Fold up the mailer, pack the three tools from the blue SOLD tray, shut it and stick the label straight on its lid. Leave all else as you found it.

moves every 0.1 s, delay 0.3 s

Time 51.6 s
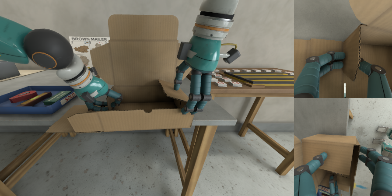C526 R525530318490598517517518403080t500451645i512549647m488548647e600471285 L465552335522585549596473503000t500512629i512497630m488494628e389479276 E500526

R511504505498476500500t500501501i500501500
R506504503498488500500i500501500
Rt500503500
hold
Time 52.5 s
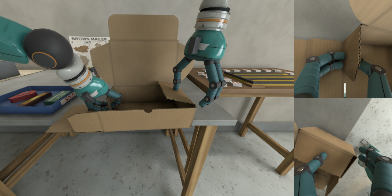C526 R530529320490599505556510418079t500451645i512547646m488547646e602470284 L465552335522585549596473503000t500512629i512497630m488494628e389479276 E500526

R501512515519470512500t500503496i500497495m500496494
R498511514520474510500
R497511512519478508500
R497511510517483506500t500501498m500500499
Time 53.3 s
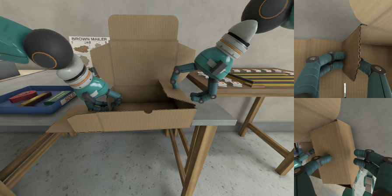C526 R529534331450581529584554497050t500465631i512532631m488531631e617481270 L465552335522585549596473503000t500512629i512497630m488494628e389479276 E500526

R498505515
R500504510t500501498
hold
Rt500502500
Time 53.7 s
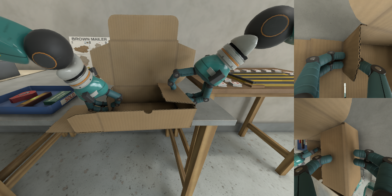C526 R526536335442574534580560505048t500466630i512531630m488532630e617483269 L465552335522585549596473503000t500512629i512497630m488494628e389479276 E500526

hold
R501505503500501499500t500505501i500496500m500496500
R501507504502503495500t500511501i500490500m500489500
R501510505504504491500t500505499i500496499m500495499
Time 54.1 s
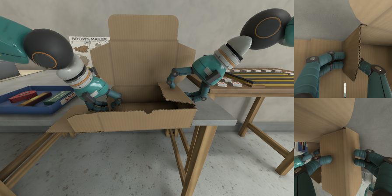C526 R526536336442574535580560505049t500466628i512532630m488532630e617483270 L465552335522585549596473503000t500512629i512497630m488494628e389479276 E500526

R501512507505504487500t500503499m500497499
R501515507504504484500
R502517507504503481500i500501500
R503519507505503479500
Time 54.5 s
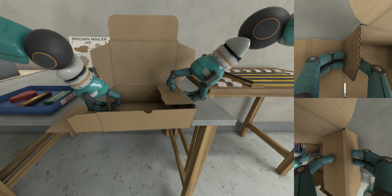C526 R526537337449576540585553506040t500470629i512526630m488528630e614483272 L465552335522585549596473503000t500512629i512497630m488494628e389479276 E500526

R503519506505503477500
R503521505505503476500
R505520503502502483500
R502500502498500505500 L500502502500500500500
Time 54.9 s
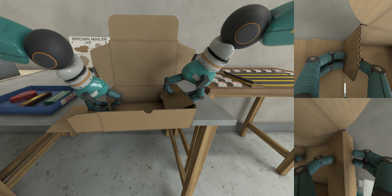C526 R526541339472583548596529507041t500470627i512527630m488528630e606484279 L465552335522585549596473503000t500512629i512497630m488494628e389479276 E500526

R503500501
hold
Rt500504501i500498500m500497500
Rt500504500
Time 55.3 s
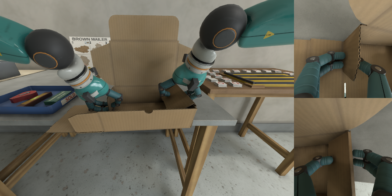C526 R525541340478584550597521507042t500470627i512528630m488529630e605484279 L466551335521585548597475502000t500512629i512497630m488494629e390478276 E500526

Rm500496499
hold
R501509500500501494500m500496499
R503521501503502480500
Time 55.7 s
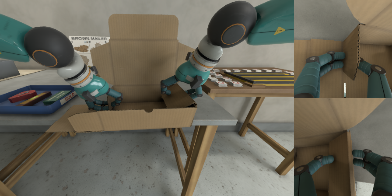C526 R525540340478583550597522507040t500471629i512527630m488529631e605484279 L466551335522585549597474502000t500512629i512497630m488494629e389478276 E500526

R504527501504502474500
R505525501502502482500t500502502m500498500
R508523499
R510522499
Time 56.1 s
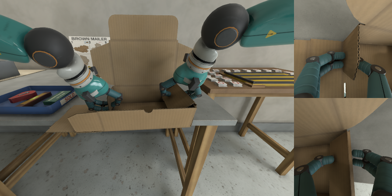C526 R525543341492584554600505507039t500472625i512527630m488528630e597484284 L465551335522584549597474502000t500512630i512497630m488494629e389479276 E500526

R511522499
R512522499498501497500
R513522499498501498500
R514522499498501498500
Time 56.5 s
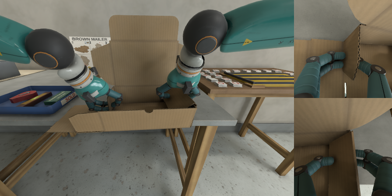C526 R525543341499583556600498506040t500472623i512529630m488529630e596485285 L466552335522584549597474502000t500513630i512497630m488494629e389479276 E500526

R514522499498501498500
R514522499498501498500
R514522499498501498500
hold
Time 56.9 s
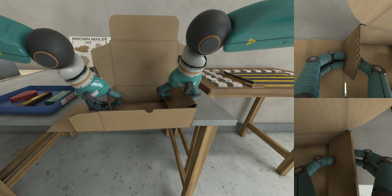C526 R526543341496583556600501506040t500470623i512527630m488527630e598485284 L466551335522585549597474502000t500513630i512497630m488494629e390479276 E500526

hold
hold
hold
Li500510493m500513492
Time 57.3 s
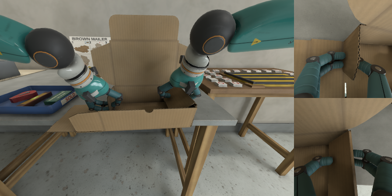C526 R526543341494583555600503506040t500469623i512526630m488527630e599485284 L466551335522584549597474502000t500513630i512497630m488494629e390479276 E500526

hold
hold
R513521500
hold
hold
R510523500
R507524500
R507523500
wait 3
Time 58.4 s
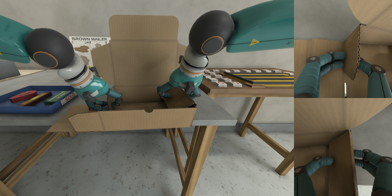C526 R526543341495583556600503505040t500471622i512527630m488528630e598485284 L465551335521584549597474502000t500513630i512497630m488494629e389479276 E500526

Lt500483489i500509494m500514492
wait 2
R506521499498500493500
R503521499498500491500
hold
R506521499499501495500
